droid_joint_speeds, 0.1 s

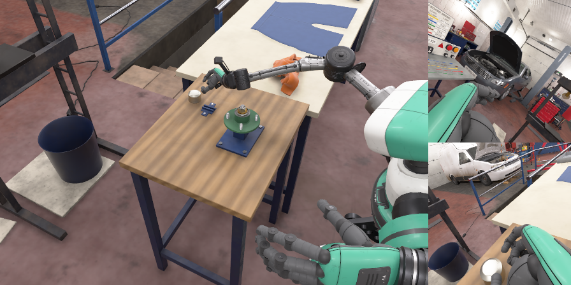R joints 127 48 -121 74 48 -56 145, 784 -411 929, 76 12 -64, 15 -99 0, 22, tips 16 21 107, 17 72 108, 6 43 74, -10 40 66, -21 39 60. L joints 67 77 28 114 83 -88 91, 402 381 1323, 73 -64 -25, -68 -71 -17, 96, tips 15 12 123, 21 -106 124, 4 -106 125, -13 -107 122, -28 -104 102. Torso joints 131. Base. Camera 440 675 1763, 19 -68 -71, -97 -25 -1

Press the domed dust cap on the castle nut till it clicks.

[0.01, 0.00, -0.02, -0.01, -0.03, 0.03, 0.04, 0.77, 0.000, 0.000, 0.000, 0.000, 0.000, 0.000, 0.000, 0.000, 0.000, 0.000, 0.000, 0.000, 0.000, 0.000, 0.000, 0.02, 0.04, -0.02, -0.03, 0.03, 0.03, 0.00, 0.00, 0.000, 0.000, 0.000, 0.000, 0.000, 0.000, 0.000, 0.000, 0.000, 0.000, 0.000, 0.000, 0.000, 0.000, 0.000, -0.007, 0.000, 0.000, 0.00]
